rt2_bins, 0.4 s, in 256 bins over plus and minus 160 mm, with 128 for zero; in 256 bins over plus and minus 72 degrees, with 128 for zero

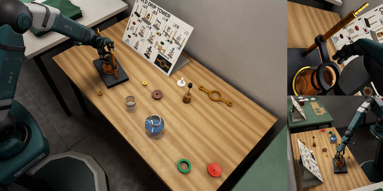R 621 188 139, 3 -9 -100, 91 42 -1, 78, tips 15 0 124, 24 94 125, 7 94 125. Base. Camera 185 -549 966, 39 41 -82, 72 -69 0

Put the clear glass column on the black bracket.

0 110 122 157 128 128 128 47 128 128 128 128 128 128 128 128 128 128 128 128
